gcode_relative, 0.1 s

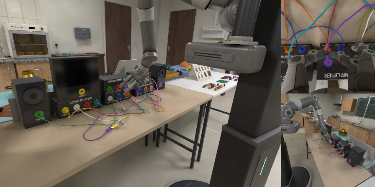R 603 164 112, 47 14 -87, -20 98 5, 5, tips 0 -18 159, 30 93 177, 0 11 162, -30 94 177. Base. Camera -344 649 437, 82 -47 -32, -49 -87 4

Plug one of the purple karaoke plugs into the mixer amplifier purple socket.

G91 G1 X1.9 Y1.1 Z0.0 A0.0 B0.0 C0.0 S0.0
